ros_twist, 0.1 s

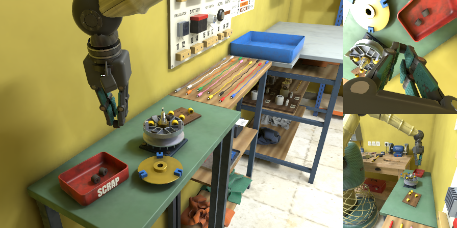R 805 -68 1000, 6 -20 -98, 96 27 1, 13. Camera 473 425 1294, 33 -83 -46, -93 -37 -1

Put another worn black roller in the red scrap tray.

twist: {linear: {x: 0.060, y: 0.236, z: -0.078}, angular: {x: 0.08, y: -0.03, z: -1.14}}
gripper: {position: 0.000}
